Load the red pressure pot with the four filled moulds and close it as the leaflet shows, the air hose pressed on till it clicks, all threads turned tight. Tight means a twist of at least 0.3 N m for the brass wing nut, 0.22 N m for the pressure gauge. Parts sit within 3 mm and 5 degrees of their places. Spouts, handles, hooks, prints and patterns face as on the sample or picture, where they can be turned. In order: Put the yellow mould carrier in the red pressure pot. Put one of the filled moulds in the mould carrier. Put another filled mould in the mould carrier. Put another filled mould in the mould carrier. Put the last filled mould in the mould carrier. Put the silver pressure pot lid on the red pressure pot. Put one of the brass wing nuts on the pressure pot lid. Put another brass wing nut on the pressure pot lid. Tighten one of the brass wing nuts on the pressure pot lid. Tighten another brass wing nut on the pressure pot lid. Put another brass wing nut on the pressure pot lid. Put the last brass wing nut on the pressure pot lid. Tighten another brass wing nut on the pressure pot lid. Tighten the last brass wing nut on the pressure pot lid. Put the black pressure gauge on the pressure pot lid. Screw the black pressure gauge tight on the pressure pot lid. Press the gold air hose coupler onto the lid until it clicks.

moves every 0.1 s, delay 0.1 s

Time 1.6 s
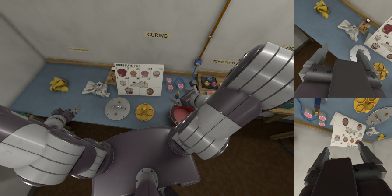C560 R548636337463567565419511443094e553533282 L392643318477565572593494535094e423539268

hold
B497502498
B490507491
R500499499 B479513483
L499499496 B469520474
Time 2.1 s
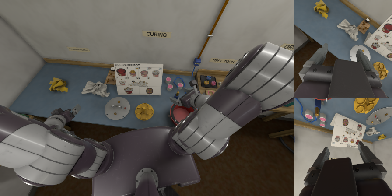C561 R548636337463567565419510443094e552533282 L392643317477565572593494535094e423539266

B460526467
B454532461
B448535457
B446537454
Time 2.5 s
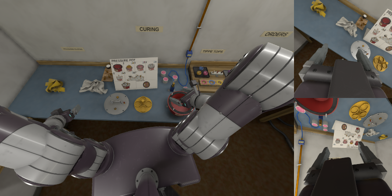C560 R548635337463566565419511443094e552533285 L392643318477565572593494535094e423539269

B444538453
B446537454
B449535456
B454531461
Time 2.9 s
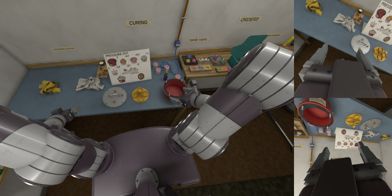C560 R548635338463566565419511443094e553533287 L392643318477565572593493535094e424539270

B461526467
B469520474
B479514482
B489507491
